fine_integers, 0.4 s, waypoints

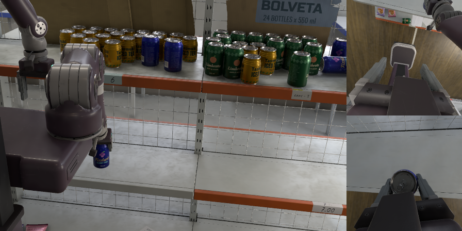R 613 -82 658, 56 11 -82, 20 -98 0, 65. L 350 28 973, 0 0 -100, 0 -100 0, 94. Camera -783 -511 1472, 90 9 -42, 12 -99 4
61328,-8231,65781,-29268,-3041,-9242,6505,34954,2845,97278,-31410,8,11,9400

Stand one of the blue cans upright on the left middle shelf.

63238,-8341,62322,-29273,-2908,-9415,6100,34954,2833,97270,-31410,8,12,9400
